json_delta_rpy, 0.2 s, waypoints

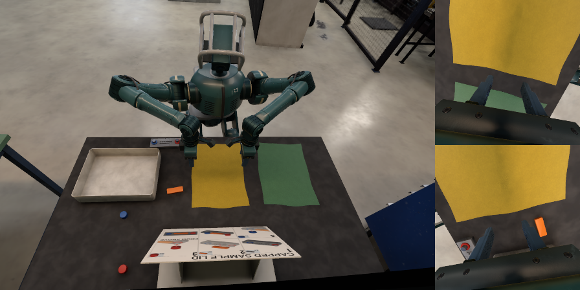R 408 -191 119, -1 -1 -100, 99 -15 0, 55. L 445 34 123, 0 -1 -100, -99 15 0, 55. Base. Camera 907 -220 863, -59 16 -79, 20 98 6

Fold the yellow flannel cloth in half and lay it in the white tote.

{"right": {"position": {"x": 0.0, "y": 0.0, "z": -30.0}}, "left": {"position": {"x": 0.0, "y": 0.0, "z": -30.0}}, "base": {"forward": 0.5, "left": 0.0, "turn_left": 0.0}}
